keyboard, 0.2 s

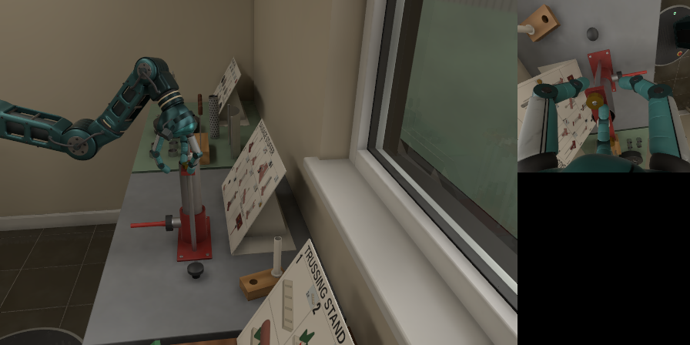R -198 474 980, 0 100 0, -83 0 56, 52, tips 0 -34 152, 30 17 152, -30 17 153. Base. Camera 766, 0 45 89, 100 -1 0

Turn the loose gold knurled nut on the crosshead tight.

> d16 s2 middle -1 1 0
